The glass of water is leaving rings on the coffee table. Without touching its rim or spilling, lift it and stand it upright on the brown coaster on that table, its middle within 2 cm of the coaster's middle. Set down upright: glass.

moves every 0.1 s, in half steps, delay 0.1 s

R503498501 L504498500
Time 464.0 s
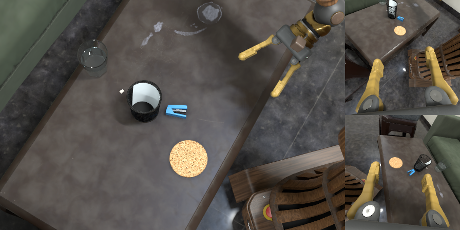C571 R556811378431549446438499579100e576717435 L536803261490562578585465539100e581701222

R495500504500502500500 L503498501
R483502507500506500500
R458506514501514497500
R432512524500522496500
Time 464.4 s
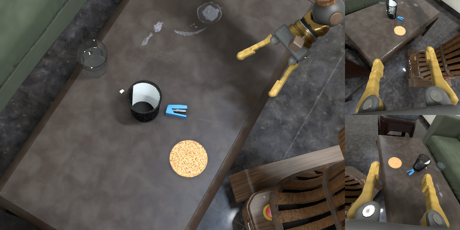C571 R554811379430549448440499580100e576717435 L536803261490562578585465539100e581701222

R408518534502528493500
R390522538502532493500
R381524542501532491500
R380526545502534493500
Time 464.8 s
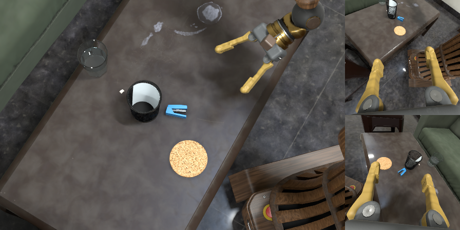C571 R538815384425552460453500588100e576717435 L536803261490562578585465539100e581701222

R379526547503534492500
R381526546503534492500
R381526546503534490500e481542496
R381530546501534491500e458542480
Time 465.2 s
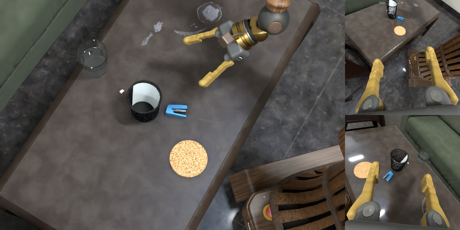C571 R517820391421556475471501596100e577721436 L536803261490562578585465539100e581701222

R382534544501534491500e426536454
R383538541502534493500e402526431
R384540539502532493500e388520411
R383542535502532493500
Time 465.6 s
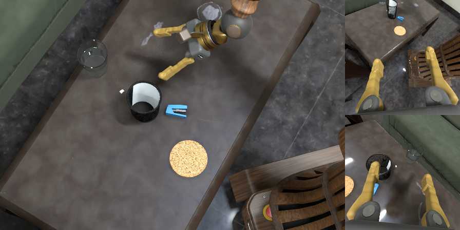C571 R496826398420560491490501600100e570727432 L536803261490562578585465539100e581701222

R392542531502532493500
R404540524502530493500e418542410
R427532518502524493500e439544427
R451524513502516495500e456538442 Le489524504
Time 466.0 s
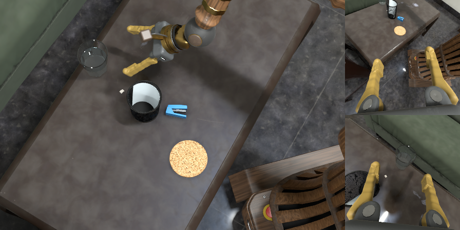C571 R478833403422563506508501600100e555730419 L536803261490562578585465539100e581701222

R474516506501510497500
hold
R499502503
hold
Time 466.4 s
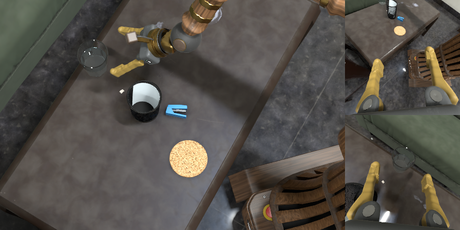C571 R473836404424564510514500599100e551734414 L536803261490562578585465539100e581701222

hold
hold
hold
hold
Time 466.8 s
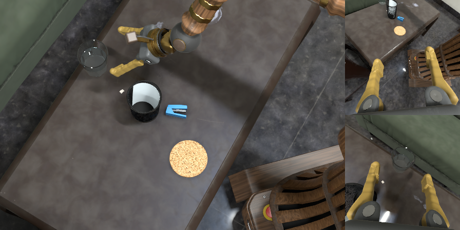C571 R473836404424564511514500599100e551734414 L536803261490562578585465539100e581701222

R506496504
hold
hold
hold
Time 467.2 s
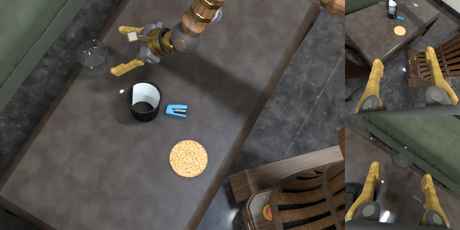C571 R473836405424564511514500599100e551734414 L536803261490562578585465539100e581701222

hold
R495500504
R485506506
R468528506
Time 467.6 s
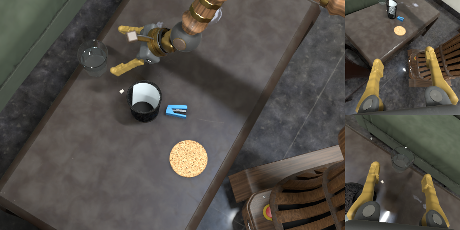C571 R472836405424564511514500599100e551734414 L536803261490562578585465539100e581701222

R456550509e477578453
R449566507e478604444
R450572509e489618444
R454570507e495624438
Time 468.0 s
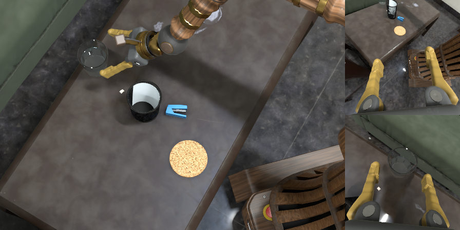C571 R464845406424564511514500599100e549743410 L536803261490562578585465539100e581701222

R460564507e505626436
R468554506e511620434
R479542506500500500500e515610434
R487530505e517592438
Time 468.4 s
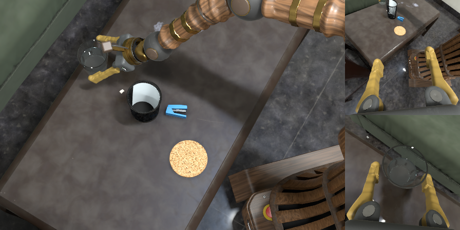C571 R456856407424564510514500599100e549760403 L536803261490562578585465539100e581701222

R498518505e514574447
hold
R510500503
R509494501
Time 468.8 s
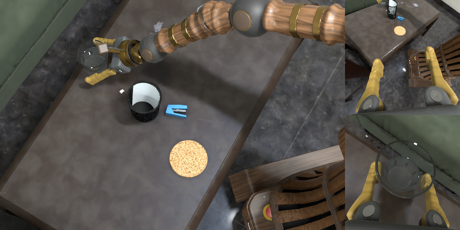C571 R454860408424564510514500599100e552770398 L536803261490562578585465539100e581701222

R509494501500500500460
R508492499500500500460
R510492498500500500460
R510492498500500500460
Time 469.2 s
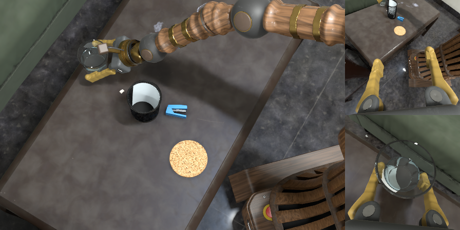C571 R454860408424564510514500599077e552771398 L536803261490562578585465539100e581701222

R509492501500500500490
R509492501500500500490
R508490499500500500490
R507480495501500502490
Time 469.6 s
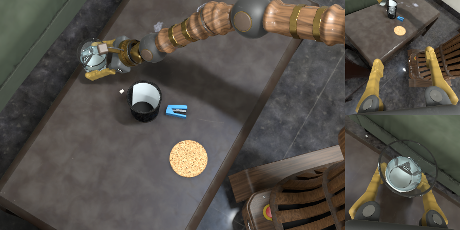C571 R454860408424564510514500599074e552771398 L536803261490562578585465539100e581701222

R507466497
R506436500
R510412503
R511396500
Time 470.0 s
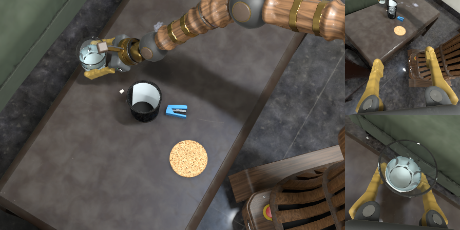C571 R454854407423564510513500599074e551765401 L536803261490562578585465539100e581701222

R514394497
R515414494
R517440493501500497500
R513466495
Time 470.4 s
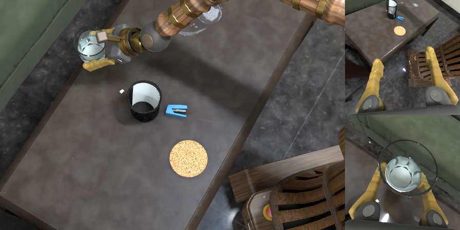C571 R455839406424564510514500599074e549747410 L536803261490562578585465539100e581701222

hold
hold
hold
hold
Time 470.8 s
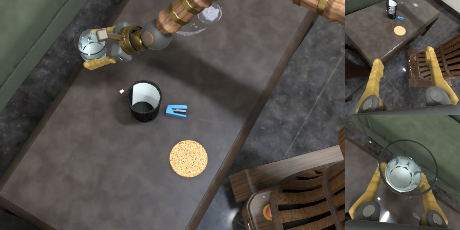C571 R456836406424565510513500599074e549743411 L536803261490562578585465539100e581701222

hold
hold
hold
R506496500
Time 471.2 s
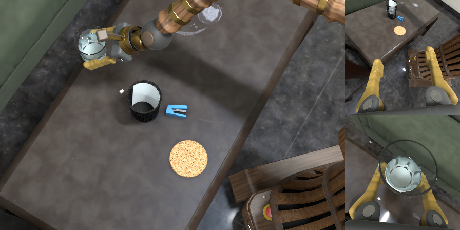C571 R456836406424564510513500599074e549743411 L536803261490562578585465539100e581701222

hold
hold
hold
R509492496
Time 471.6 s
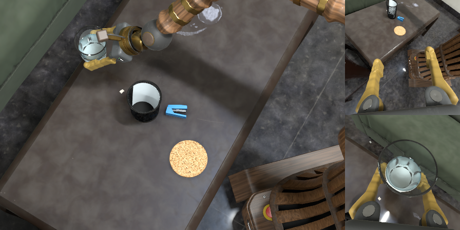C571 R456836405424565510513500599074e549743411 L536803261490562578585465539100e581701222

R518484486
R532472472500496500500
R547462456500494500500e498464501
R566456438500492500500e500458504
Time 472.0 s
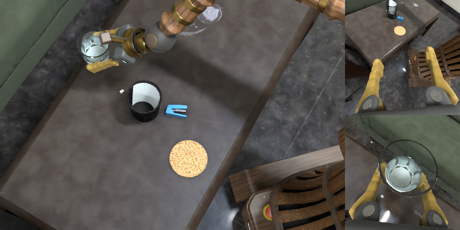C571 R459834402424564510513500599074e550740412 L536803261490562578585465539100e581701222

R581456421500492500500e500460504
R592468411500492500500e499472498 Le487522505
R596482405500492500500e495488491
R599492401500492500500e486498480
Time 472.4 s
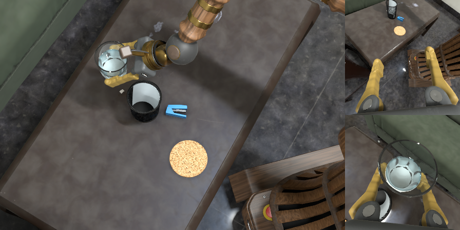C571 R472828389424564506508500600074e553732416 L536803261490562578585465539100e581701222

R601496401500490500500e481508473
R601496401500490500500e474510465
R601498401500490500500e468516457
R598498399500492500500e465518449
